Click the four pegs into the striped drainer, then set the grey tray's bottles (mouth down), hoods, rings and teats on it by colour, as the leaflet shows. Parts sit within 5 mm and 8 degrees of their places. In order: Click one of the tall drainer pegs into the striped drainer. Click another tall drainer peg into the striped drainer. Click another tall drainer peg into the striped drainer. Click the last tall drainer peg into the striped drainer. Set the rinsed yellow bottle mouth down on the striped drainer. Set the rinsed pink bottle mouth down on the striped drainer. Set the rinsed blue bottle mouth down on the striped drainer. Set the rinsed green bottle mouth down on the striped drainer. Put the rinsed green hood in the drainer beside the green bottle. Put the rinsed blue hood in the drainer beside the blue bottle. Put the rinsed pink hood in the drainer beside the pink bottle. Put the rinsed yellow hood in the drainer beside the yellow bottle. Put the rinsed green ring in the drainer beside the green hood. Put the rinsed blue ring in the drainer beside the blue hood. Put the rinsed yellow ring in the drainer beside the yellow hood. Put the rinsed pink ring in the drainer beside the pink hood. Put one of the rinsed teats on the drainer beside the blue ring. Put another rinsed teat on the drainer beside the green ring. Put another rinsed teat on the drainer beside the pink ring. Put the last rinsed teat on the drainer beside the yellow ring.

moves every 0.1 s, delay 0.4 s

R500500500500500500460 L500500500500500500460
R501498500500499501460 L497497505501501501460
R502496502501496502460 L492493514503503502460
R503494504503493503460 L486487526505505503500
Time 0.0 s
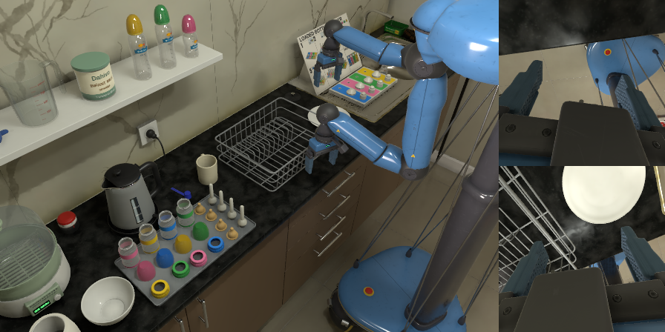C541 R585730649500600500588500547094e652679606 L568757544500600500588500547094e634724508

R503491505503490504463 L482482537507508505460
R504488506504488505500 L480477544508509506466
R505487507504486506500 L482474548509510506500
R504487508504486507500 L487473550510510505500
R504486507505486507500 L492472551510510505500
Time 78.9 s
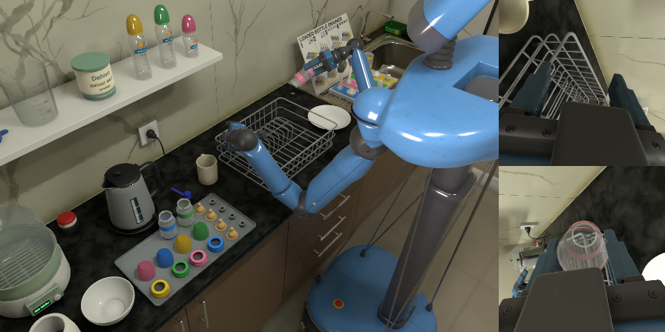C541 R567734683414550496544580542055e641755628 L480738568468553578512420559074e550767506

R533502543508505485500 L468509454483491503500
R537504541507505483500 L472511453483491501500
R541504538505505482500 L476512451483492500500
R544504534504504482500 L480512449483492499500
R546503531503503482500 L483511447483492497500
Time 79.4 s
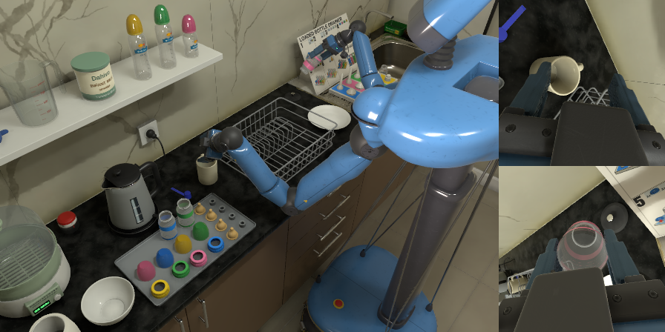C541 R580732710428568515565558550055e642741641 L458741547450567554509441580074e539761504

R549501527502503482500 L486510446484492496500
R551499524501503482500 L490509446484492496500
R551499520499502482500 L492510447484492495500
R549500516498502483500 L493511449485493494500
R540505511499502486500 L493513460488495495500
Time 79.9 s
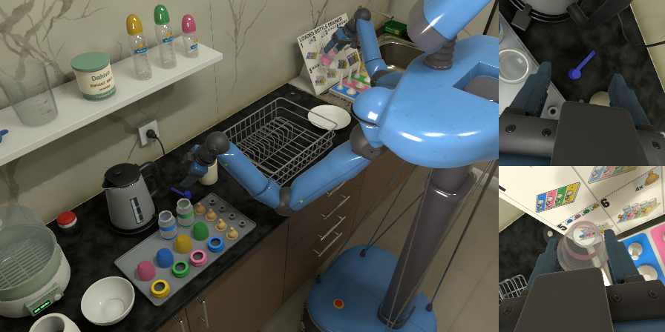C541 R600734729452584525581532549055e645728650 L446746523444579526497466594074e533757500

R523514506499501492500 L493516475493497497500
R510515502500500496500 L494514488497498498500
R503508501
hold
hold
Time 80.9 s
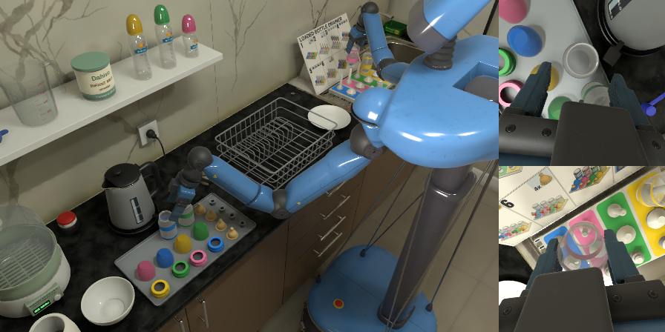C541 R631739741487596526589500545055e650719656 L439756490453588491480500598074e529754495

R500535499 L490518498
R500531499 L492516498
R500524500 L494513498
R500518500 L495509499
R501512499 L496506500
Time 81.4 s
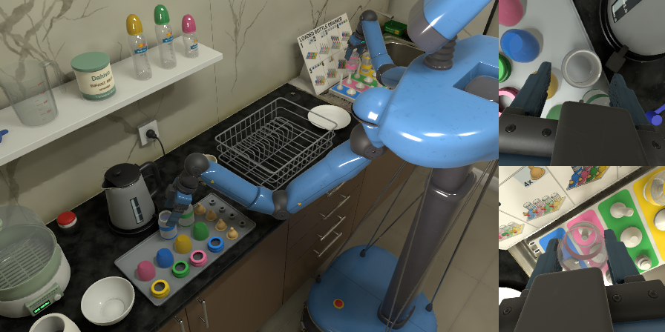C541 R631750741487596526589500545055e651725653 L435763489453588491480500598074e530754494

R501507499 L498504500
hold
R500500500
R500500500500500500511 L500499499499500500470
hold
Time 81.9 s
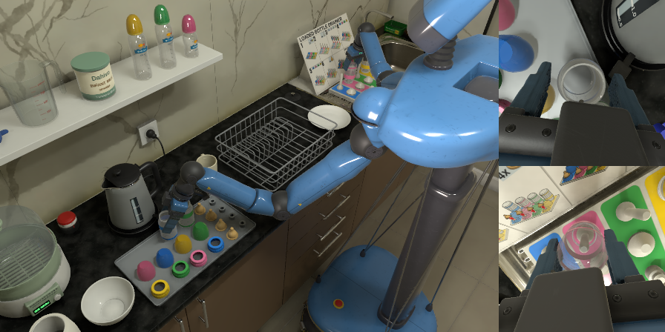C541 R631763741487596526589500545055e651731650 L431770488453588491480500598074e530754494

hold
hold
hold
hold
L500500500
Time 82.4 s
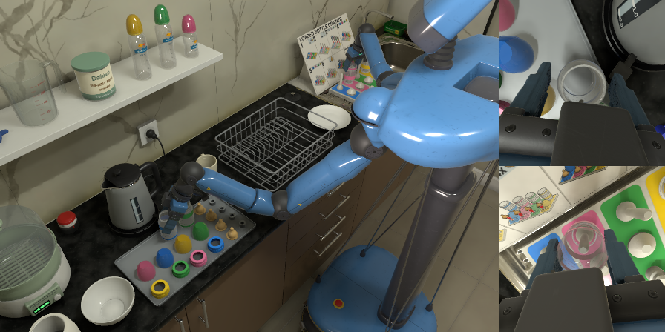C541 R631764741487596526589500545055e651731650 L431770488453588490480500598074e530754494

R500499500
hold
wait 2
R501492498 L499489500
R502483496 L498476500
R500474493500501502500 L497462502501500501500
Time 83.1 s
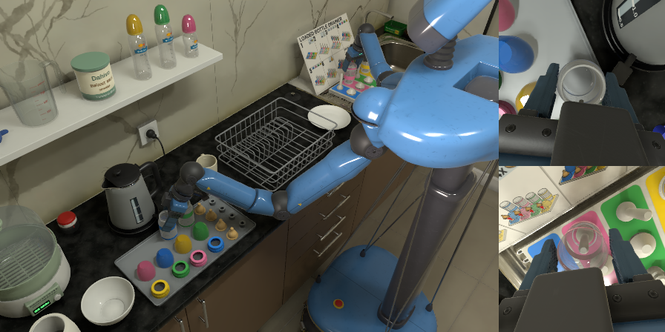C541 R631764741487596526589500545066e651731650 L431770488453588490480501598056e530754494

R494469490501501504500 L498453505502500501500
R482471487502502508500 L500449511504502501500
R469478484502502512500 L502450519506503502500
R462485483502502514500 L505457531509504503500
R460491483502503515514 L508466542513506504500
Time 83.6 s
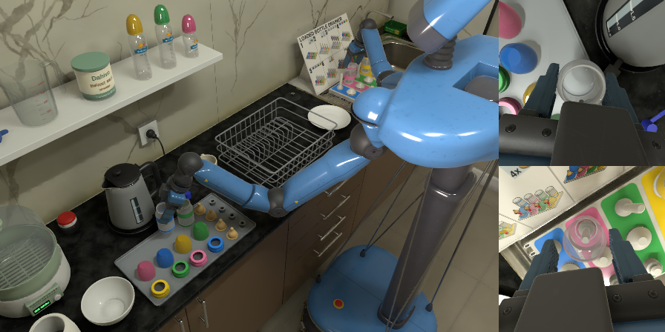C541 R631755739485595526590502544066e651730651 L430758489452587491480499598056e526751494

R460493482502502515500 L511479549515508504500
R461492480501502516500 L514490552517509504500
R462490477500501516500 L517496552518509503500
R464489474499500516500 L519497551518509502500
R466488472498500516500 L523497550517509501500
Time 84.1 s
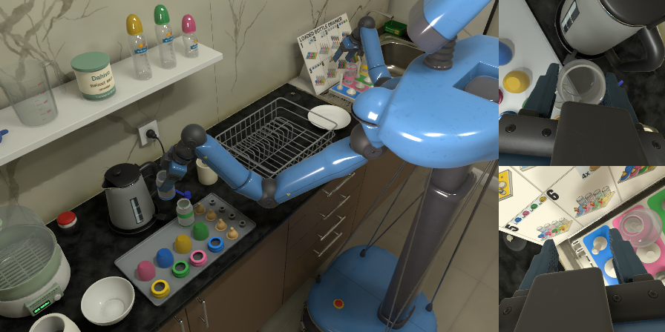C541 R612746730465588532589521541066e648736646 L433735505448585509488482598056e519743497

R467488470496500516500 L527497549517509500500
R469490466495499515500 L531497547518509498500
R472492464495499515500 L535499545517510496500
R474494461494498514500 L538502541517510495500
R477497459492498513500 L541504538516509493500
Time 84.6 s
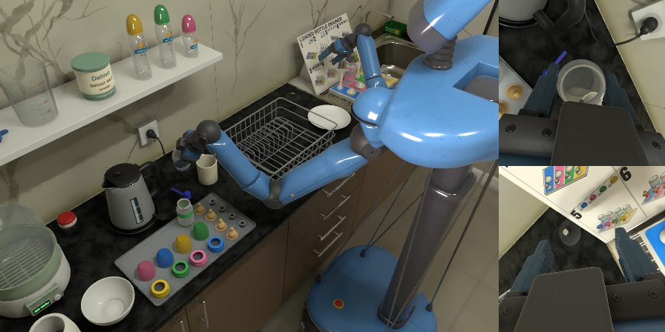C541 R592740716441574531580547538080e645745639 L443732533449574543505452588056e524749501

R480499457491497513500 L545505534515509491500
R482501456490497512500 L547507531515510490500
R485503455489497511500 L549508528514510489500
R488504454489497510500 L550508524513509488500
R491504454488496509500 L551508521512509488500
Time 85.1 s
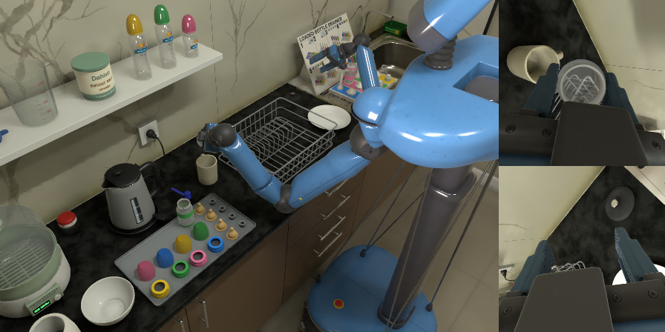C541 R578737695423560522563570533080e644755628 L464733556464561571512427568056e534757504

R493503453488496509500 L552506518512509487500
R494502453488496508500 L553503515511509486500
R496500453487496508500 L553502512511509486500
R498498453487495507500 L553500511511510486500
R500498452487495507500 L554498511510510485500
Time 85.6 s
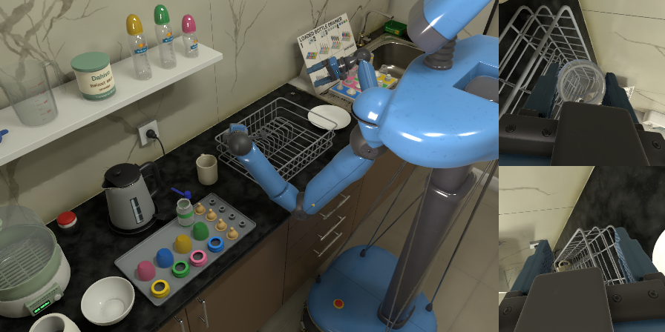C541 R571739670412546506546586519080e646765614 L491736569489546588505412547056e549767504

R502497452487495506500 L555496514508509485500
R503495453486495506500 L555495517507508487500
R505493454486494506500 L552496522506506489500
R505493454487494505500 L550497527504505491500
R502493457489495504500 L545497531502503495500
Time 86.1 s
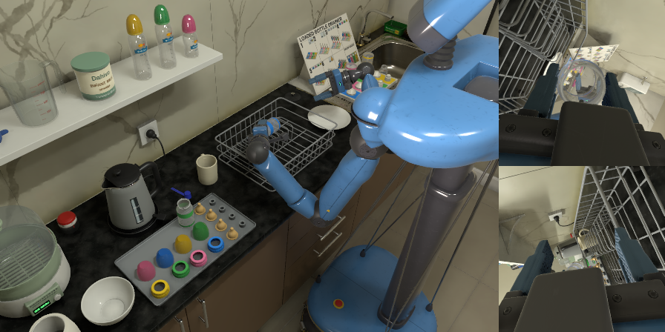C541 R569738644406533489533594500080e651772599 L520736576515528595487405530056e565773502

R499493462491496503500 L539498531502501498500
R495495471494497502500 L530499524
R493498481497498501500 L521500516
R495499491 L511500509
hold
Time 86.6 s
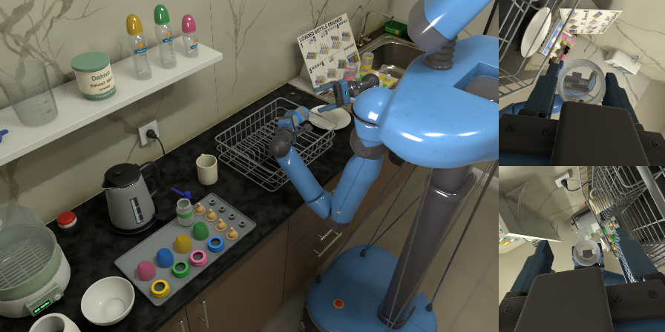C541 R571735619405520475526595480080e657776584 L547734590527518595475406525056e580776500

R500500500 L500500500500501500500
hold
hold
R495500494
R489501488
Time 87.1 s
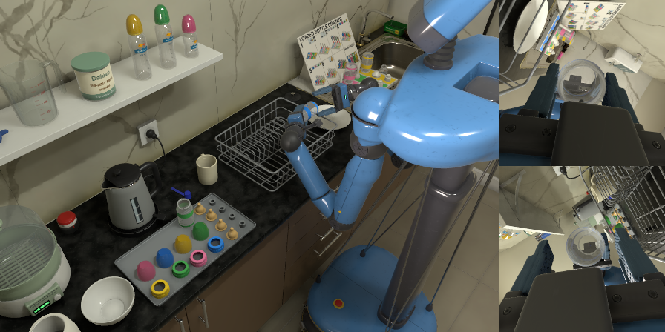C541 R569734612406518472525594477080e658777580 L554734597527517595475406524056e583777500

R486501484
R486500484
R490500488
R494500492
R497499496
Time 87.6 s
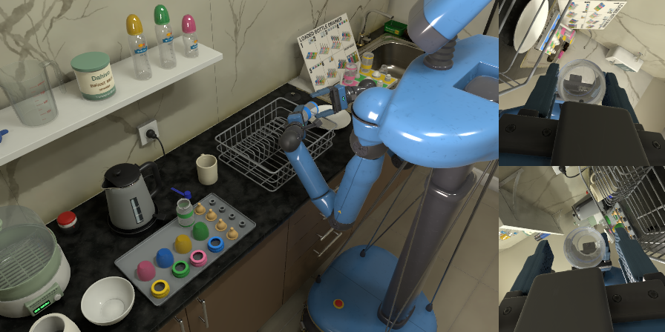C541 R566734609406518472525594477080e659777579 L554734597528517595475406524056e583777500

hold
R500500500
R500500500500500500464
hold
hold
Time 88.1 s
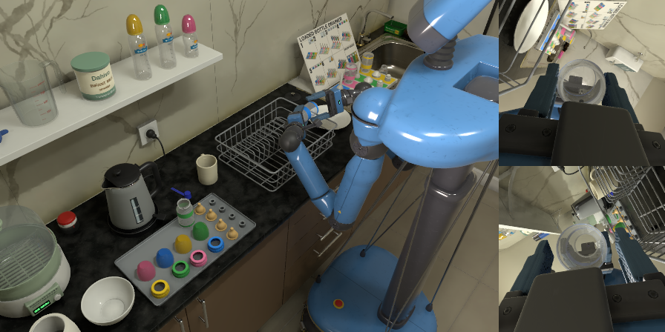C541 R561734604406518472525594477080e659777578 L554734597528517595475406524056e583777500

hold
hold
hold
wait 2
L500499500500500500524
hold
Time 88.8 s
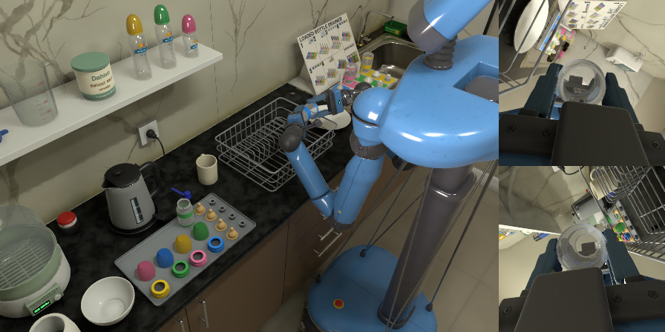C541 R561734604406518472525594477055e659777578 L554734597528517595475406524056e583777500

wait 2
L500500500
hold
R503500504 L496500496
R509500511 L489500489
R511501523503501499500 L478501483500499503500
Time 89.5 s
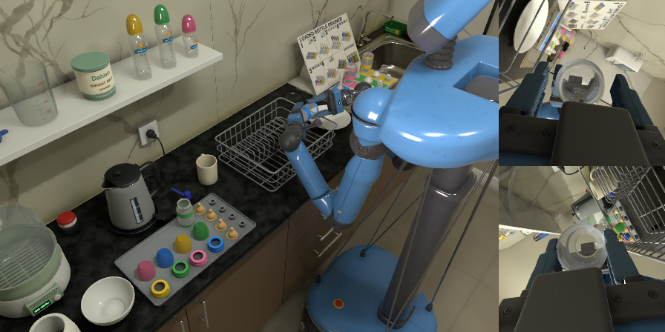C541 R561734604406518472525594477054e659777578 L554734597528517595475406524080e583777500

R507504537507504497500 L466502479499497507500
R500506546511506496500 L460502482498495511500
R494506549514507495500 L458503489496494514500
R493504549516507493500 L458504493495493517500
R494502550516508492500 L459503493495492518500
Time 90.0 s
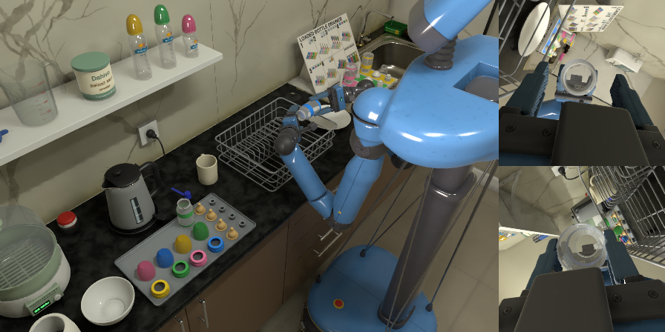C541 R565735611406520474526594480054e658777579 L547735591526518595478405524080e582777500

R496500551515508492500 L459502491494492517500
R498498551515508492500 L459500489493493517500
R501496551515508492500 L458499487493493516500
R503494552514508491500 L458499485492492516500
R506492552514508490500 L458499483491492516494
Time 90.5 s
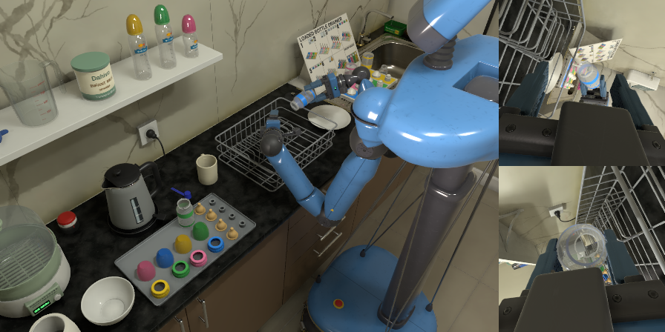C541 R562737638407535493535593501054e649773594 L524736585507530595502405530080e572775503

R509491552513508490500 L458498480491493515500
R512491551512508489500 L458498477490493515500
R515492549512508488500 L459499474489493514500
R519494548511509487500 L461501470487493513500
R523496547509509486500 L462503466486492512500
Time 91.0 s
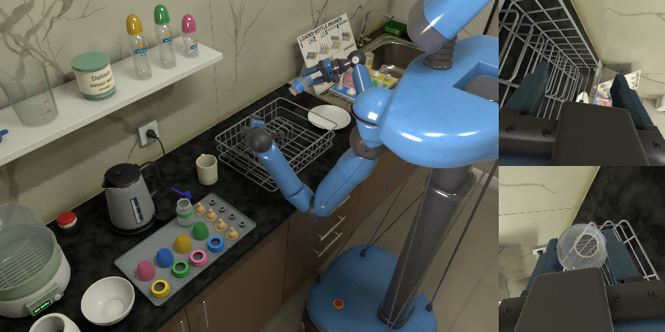C541 R564734667415549517552583519054e642766610 L501736577484542589525415545080e561772505

R526498544507508485500 L463505463486492511500
R529501541506508484500 L466507460485493509500
R531503538505508483500 L469510456483493507500
R533504535504507483500 L472513452483493506500
R536504532503507483500 L475515449482493505500
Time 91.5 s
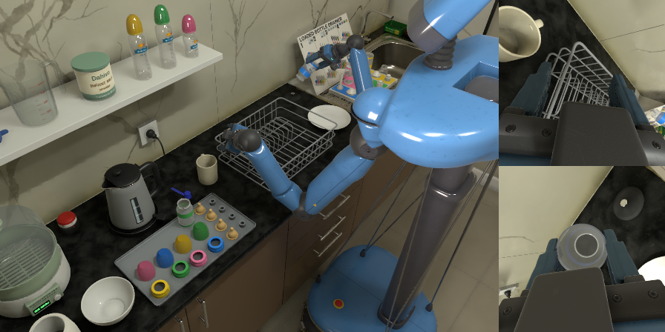C541 R574731694433563539573563524054e637756623 L479737560461555574537436567074e551768505

R538503529502507483500 L478515447482493503500
R540502527500507483500 L482515446482494501500
R541500525499507483500 L486515444481494500500
R541500521499507483500 L488515445481494499500
R540501518498507483500 L490517447483495498500
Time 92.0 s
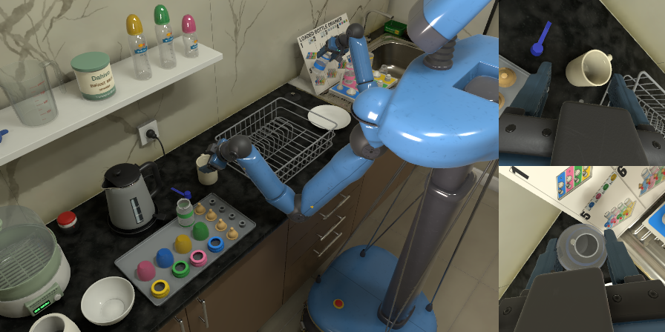C541 R592733713461576552592535517054e637748633 L463743535446569548534465587074e545765500

R532506513498505487500 L490518457487496497500
R520514507499503492500 L490519475491498498500
R510515503500502496500 L492515490495499499500
R503508501
L500501500
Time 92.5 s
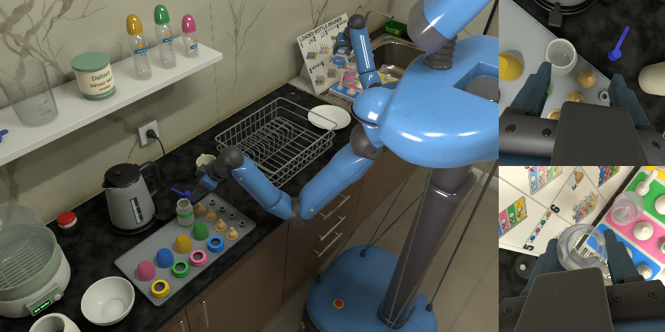C541 R614734726493585553600505505054e638740641 L456752505444581519525495597074e543764495

hold
hold
hold
R500507500 L497504501
R501517500 L493509502
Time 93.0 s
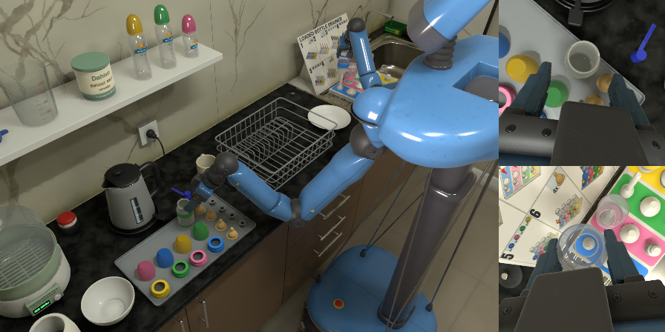C541 R618739727498585552600500503054e639742640 L453757501445583513523500597074e543764494

R501528500 L490515503
R500534500 L488518503
R500534500 L488518503
R500531500 L490515502
R500524499 L492512502
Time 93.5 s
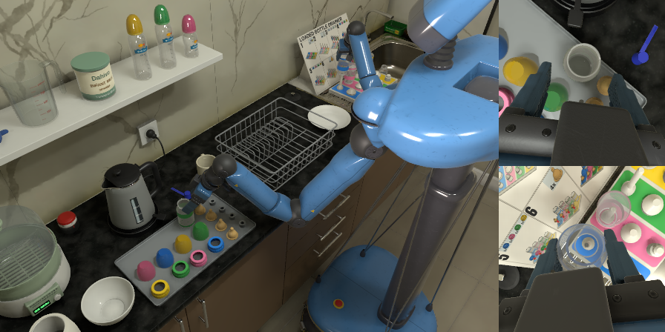C541 R618744727498585552600500503054e640743639 L451760501445583513523500597074e543764494

R500518499 L494508501
R500512500 L496505500
R500507500 L498503500
L499502500
hold
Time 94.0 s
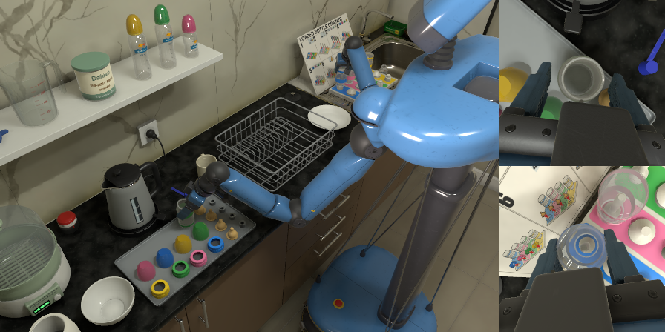C541 R618760727498585552600500503054e642751632 L446768503445583513523500597074e544765494

hold
R501500500500500500512 L500499500500500500470
hold
hold
hold
hold
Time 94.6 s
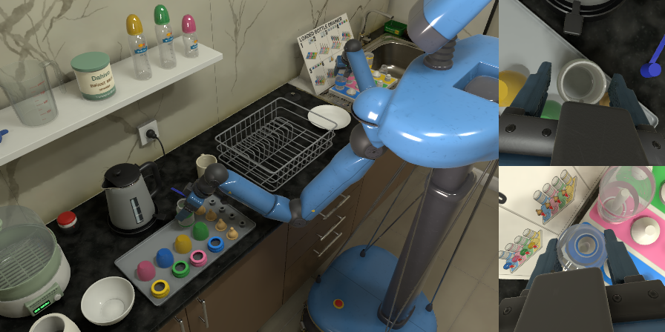C541 R618763727498585552600500503054e643752631 L445770503445583513523500597074e544765494

hold
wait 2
R500491495 L500489500
R498482490 L500476502501500500500
R492474483500498503500 L501465510504500501500
R485470478500497507500 L502460521508501501500
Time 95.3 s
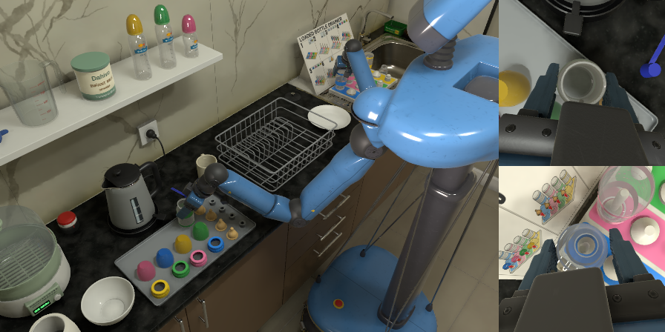C541 R618763727498585552600500503066e643752631 L445770503445583513523500597056e544765495

R475474477499495511500 L506463535513502501500
R466482478499494515500 L509471545517503502500
R462488480499493516500 L512478549518503501500
R462491480498493516514 L515481550519504500500
R462490479497493517500 L517481548520504499500
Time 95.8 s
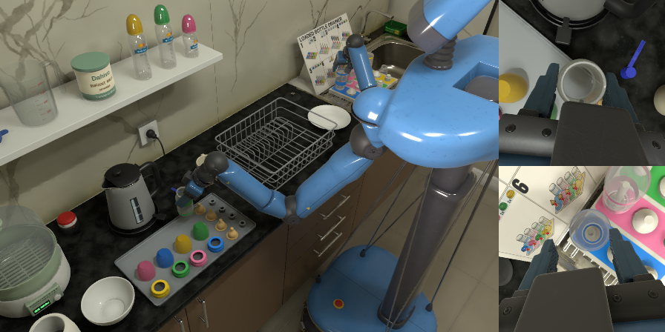C541 R614753720493585553600505505066e641752631 L445756508444581518523495597056e538761495

R464489478497493517500 L520481547519505498500
R466488476496492516500 L524483545518505496500
R468488474495492516500 L527485542518505494500
R470489472495492516500 L530488539518506493500
R471491469494492515500 L533490537517506491500
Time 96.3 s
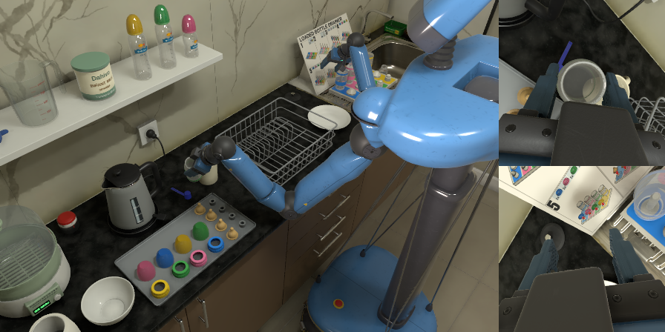C541 R595745709463580547593534516066e640754628 L452743534445569547529463588056e538761500

R474492466492492515500 L535494534516507489500
R477493464491492514500 L536496530515507489500
R480496462490492513500 L538499527513506487500
R482498462489492512500 L540500525512506486500
R485499461489492511500 L541502522511507486500
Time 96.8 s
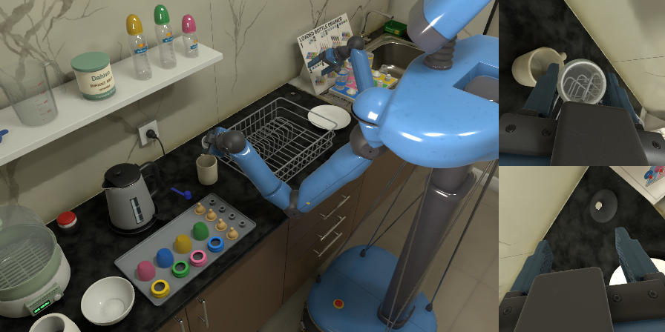C541 R577740694435568533576561524080e639757624 L467736557458555572530433568056e543763504

R488500459488491511500 L541502519511507485500
R491501458487491510500 L541502516510507484500
R493502459486492509500 L541501514509507484500
R495501459486492509500 L541500514509507484500
R497500459486492508500 L543498515508507484500
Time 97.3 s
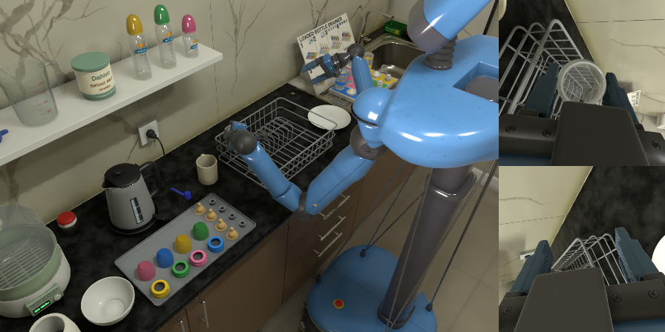C541 R566738673417555511556581520080e641762617 L488735571480543588518413547056e552768505

R500498460486492507500 L546498518507507484500
R501496460486492507500 L548498522506507484500
R503495461485492507500 L548498526505506486500
R504494462485492507500 L547498530503504490500
R503493462486492506500 L544498532502503494500
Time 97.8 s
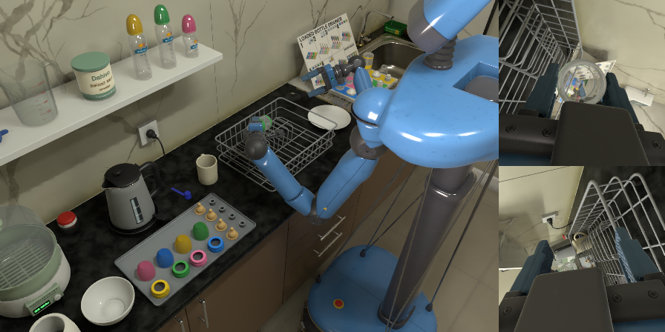C541 R563738650409539485538592505080e645768606 L511735580503530595494405530056e564773504

R500493462487493505500 L539498531
R495495469491495504500 L530499525
R492497478496497502500 L521498517501500500500
R495498488 L511499509
hold
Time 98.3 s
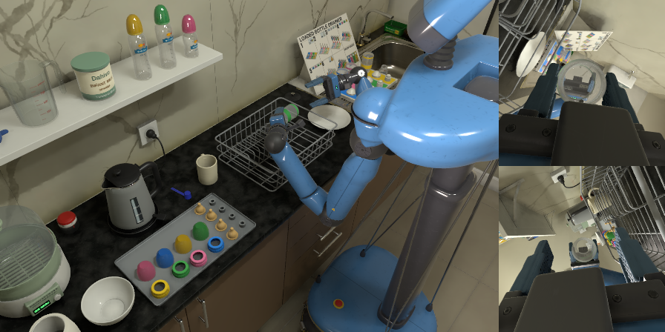C541 R564735629409520464528595484080e650773596 L537734595517520596475406524056e576775504

hold
hold
R494500495
R488501489
R485501485
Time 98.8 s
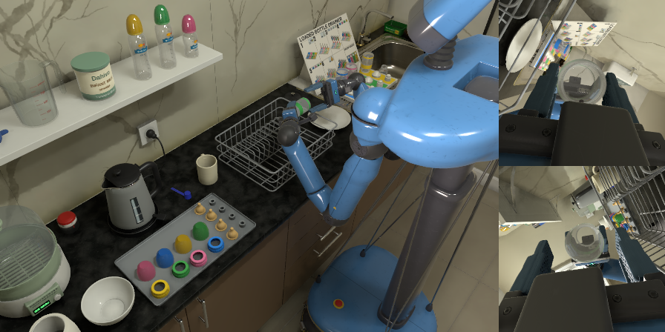C541 R562734618410514458525594477080e651774591 L547734603518519596475406523056e579776505

R485500484499500501500
R489500488
R493500493500500500500
R497500497 L500499500
hold
